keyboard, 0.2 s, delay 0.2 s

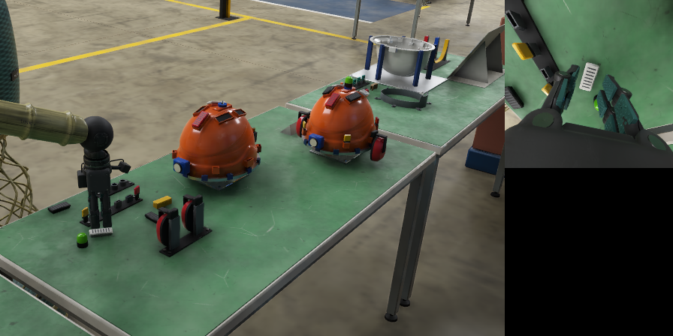R -349 818 1375, 0 100 0, 30 0 -95, 43. Base. Camera 875, 2 43 90, 100 -5 0

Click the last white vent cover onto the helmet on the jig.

> f12
